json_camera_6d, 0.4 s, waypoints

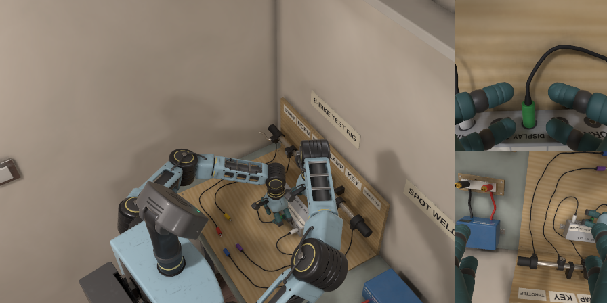R 229 158 1498, 7 70 71, -60 -54 59, 112, tips 19 -66 131, 19 66 131, -19 66 131, -19 -66 131. L 173 234 1934, 8 70 71, -43 -62 65, 26, tips 19 21 109, 19 -21 109, -19 -21 109, -19 21 109. Base. Camera 2398, -7 -70 -71
{"right": {"position": [0.229, 0.158, 1.498], "rotation": [-0.800, 0.466, -0.378, -0.596, -0.543, 0.592], "gripper": 0.112, "thumb": [0.019, -0.066, 0.131], "index": [0.019, 0.066, 0.131], "middle": [-0.019, 0.066, 0.131], "ring": [-0.019, -0.066, 0.131]}, "left": {"position": [0.173, 0.234, 1.934], "rotation": [-0.898, 0.360, -0.255, -0.434, -0.619, 0.654], "gripper": 0.026, "thumb": [0.019, 0.021, 0.109], "index": [0.019, -0.021, 0.109], "middle": [-0.019, -0.021, 0.109], "ring": [-0.019, 0.021, 0.109]}, "base": [0.000, 0.000, 0.000]}

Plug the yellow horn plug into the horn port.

{"right": {"position": [0.228, 0.157, 1.498], "rotation": [-0.800, 0.467, -0.377, -0.596, -0.542, 0.593], "gripper": 0.112, "thumb": [0.019, -0.066, 0.131], "index": [0.019, 0.066, 0.131], "middle": [-0.019, 0.066, 0.131], "ring": [-0.019, -0.066, 0.131]}, "left": {"position": [0.098, 0.210, 1.927], "rotation": [-0.995, 0.002, 0.098, 0.067, -0.714, 0.697], "gripper": 0.025, "thumb": [0.019, 0.021, 0.109], "index": [0.019, -0.020, 0.109], "middle": [-0.019, -0.020, 0.109], "ring": [-0.019, 0.022, 0.109]}, "base": [0.000, 0.000, 0.000]}
